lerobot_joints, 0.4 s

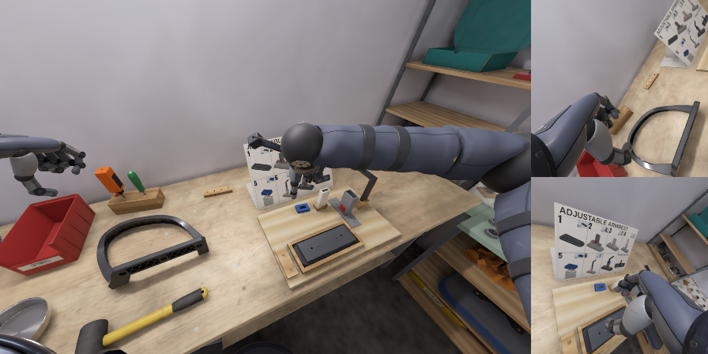R joints 103 21 -92 111 67 -99 106, 503 -35 296, 0 0 -100, 95 -32 0, 52, tips 15 13 125, 24 80 126, 6 80 125, -10 40 66, -21 39 60. L joints -19 73 64 117 84 -100 12, 368 487 378, 0 0 -100, -100 0 0, 31, tips 16 -10 118, 17 -69 108, 6 -43 74, -10 -40 66, -21 -39 59. Torso joints 808. Base. Head 7 41. Camera 134 11 647, 75 10 -66, 13 -99 0
{"right_j1.pos": 102.7, "right_j2.pos": 21.3, "right_j3.pos": -92.0, "right_j4.pos": 111.2, "right_j5.pos": 66.7, "right_j6.pos": -99.0, "right_j7.pos": 105.7, "right_grip.pos": 54, "right_thumb_x.pos": 15.3, "right_thumb_y.pos": 12.7, "right_thumb_z.pos": 124.6, "right_index_x.pos": 23.9, "right_index_y.pos": 79.5, "right_index_z.pos": 125.7, "right_middle_x.pos": 6.0, "right_middle_y.pos": 79.8, "right_middle_z.pos": 125.4, "right_ring_x.pos": -9.9, "right_ring_y.pos": 40.2, "right_ring_z.pos": 66.0, "right_little_x.pos": -21.4, "right_little_y.pos": 39.2, "right_little_z.pos": 59.9, "left_j1.pos": -19.5, "left_j2.pos": 72.9, "left_j3.pos": 63.9, "left_j4.pos": 117.3, "left_j5.pos": 84.5, "left_j6.pos": -99.7, "left_j7.pos": 11.9, "left_grip.pos": 32, "left_thumb_x.pos": 15.7, "left_thumb_y.pos": -10.3, "left_thumb_z.pos": 117.9, "left_index_x.pos": 16.9, "left_index_y.pos": -69.1, "left_index_z.pos": 108.0, "left_middle_x.pos": 6.1, "left_middle_y.pos": -43.2, "left_middle_z.pos": 74.5, "left_ring_x.pos": -9.5, "left_ring_y.pos": -40.4, "left_ring_z.pos": 66.5, "left_little_x.pos": -21.4, "left_little_y.pos": -38.7, "left_little_z.pos": 59.4, "t1.pos": 808.1, "forward.pos": 0.0, "left.pos": 0.0, "turn_left.pos": 0.0, "pan.pos": 7.4, "tilt.pos": 41.2}

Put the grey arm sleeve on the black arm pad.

{"right_j1.pos": 99.3, "right_j2.pos": 28.2, "right_j3.pos": -96.6, "right_j4.pos": 105.7, "right_j5.pos": 62.0, "right_j6.pos": -98.0, "right_j7.pos": 108.2, "right_grip.pos": 50, "right_thumb_x.pos": 15.3, "right_thumb_y.pos": 15.4, "right_thumb_z.pos": 125.0, "right_index_x.pos": 23.9, "right_index_y.pos": 77.2, "right_index_z.pos": 125.7, "right_middle_x.pos": 6.0, "right_middle_y.pos": 77.9, "right_middle_z.pos": 125.4, "right_ring_x.pos": -9.9, "right_ring_y.pos": 40.2, "right_ring_z.pos": 67.0, "right_little_x.pos": -20.4, "right_little_y.pos": 39.2, "right_little_z.pos": 59.9, "left_j1.pos": -19.5, "left_j2.pos": 72.9, "left_j3.pos": 63.9, "left_j4.pos": 117.3, "left_j5.pos": 84.5, "left_j6.pos": -99.8, "left_j7.pos": 11.8, "left_grip.pos": 14, "left_thumb_x.pos": 17.3, "left_thumb_y.pos": -26.7, "left_thumb_z.pos": 107.0, "left_index_x.pos": 17.9, "left_index_y.pos": -65.1, "left_index_z.pos": 108.0, "left_middle_x.pos": 5.8, "left_middle_y.pos": -43.2, "left_middle_z.pos": 75.1, "left_ring_x.pos": -9.5, "left_ring_y.pos": -40.4, "left_ring_z.pos": 66.4, "left_little_x.pos": -21.2, "left_little_y.pos": -38.7, "left_little_z.pos": 59.3, "t1.pos": 807.7, "forward.pos": 0.0, "left.pos": 0.0, "turn_left.pos": 0.0, "pan.pos": 7.5, "tilt.pos": 41.2}
